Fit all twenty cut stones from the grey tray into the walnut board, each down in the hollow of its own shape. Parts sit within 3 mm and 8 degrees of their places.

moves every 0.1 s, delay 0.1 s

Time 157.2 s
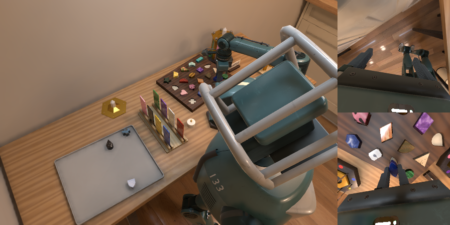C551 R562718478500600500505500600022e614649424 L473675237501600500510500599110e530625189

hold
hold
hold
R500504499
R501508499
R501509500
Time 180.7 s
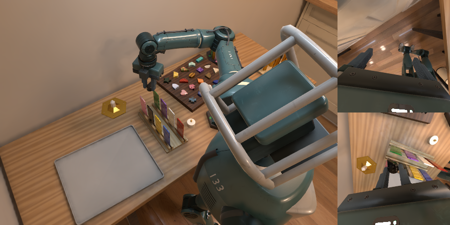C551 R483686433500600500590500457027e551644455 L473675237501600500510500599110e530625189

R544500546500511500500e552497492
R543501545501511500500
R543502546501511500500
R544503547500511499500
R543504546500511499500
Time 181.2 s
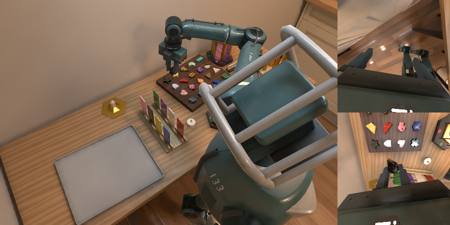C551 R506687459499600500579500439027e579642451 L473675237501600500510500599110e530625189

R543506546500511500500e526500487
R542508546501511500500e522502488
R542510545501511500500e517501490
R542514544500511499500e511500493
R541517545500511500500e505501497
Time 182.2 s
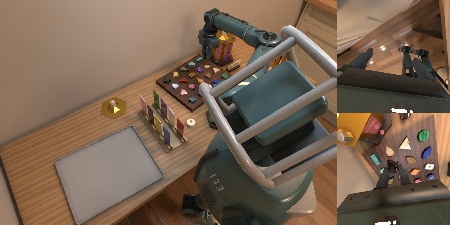C551 R549707506499600499548499412027e592643444 L473675237501600500510500599110e530625189

R504531506501506499500
R500517502
hold
hold
hold
R499504499500501500500
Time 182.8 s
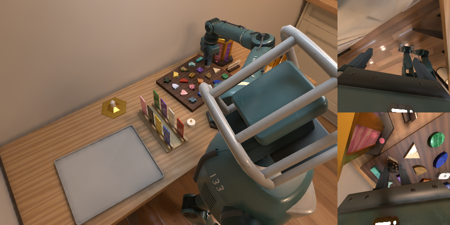C551 R551718509500600500541500409027e589645446 L473675237501600500510500599110e530625189

R499508499
R499509499
R499508500
R499507500
R500506500500500500510
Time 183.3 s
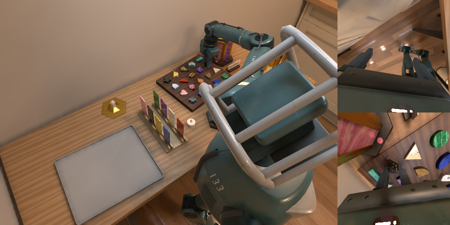C551 R551722509500600500540500409027e588646446 L473675237501600500510500599110e530625189

R500505499500500500507
hold
R500500500
R500498500
R500491500
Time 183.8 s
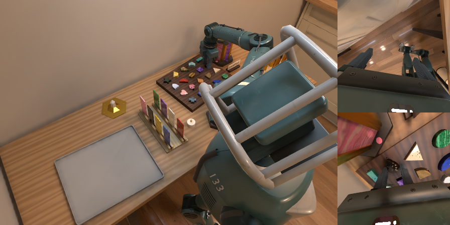C551 R551724509500600500540500408034e588646447 L473675237501600500510500599110e530625189

R500481500e506499496
R499469499
R498458497500500500540
R495453492500500500540
R490454486500500500540
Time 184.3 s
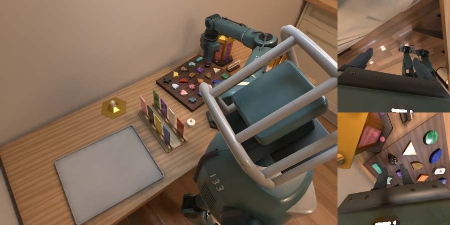C551 R550710508500600500540500409034e591644445 L473675237501600500510500599110e530624189

R482466475499500500540
R475480466499500500540
R475492467500500500540e507500495
R480498473500500500540e505504497
R489500485e503502498
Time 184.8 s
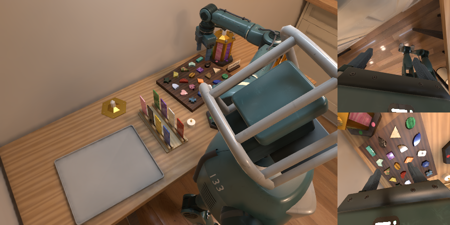C551 R540695494500600501540501409078e595640442 L473675237501600500510500599110e530625189

hold
R500501499
hold
hold
hold
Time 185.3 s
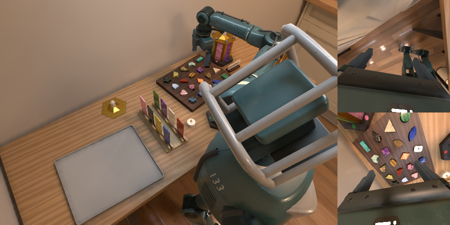C551 R538695490500600500540500409109e596641442 L473675237501600500510500599110e530624189

hold
hold
hold
hold
hold
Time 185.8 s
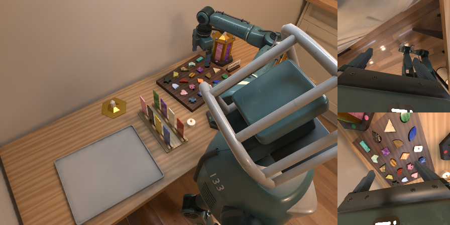C551 R538695490500600500540500409109e596641442 L473675237501600500510500599110e530624189

hold
hold
hold
hold
hold
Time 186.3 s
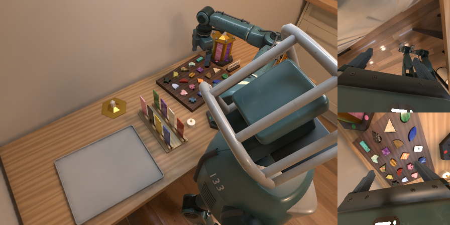C551 R538695490500600500540500409109e596641442 L473675237501600500510500599110e530624189

done
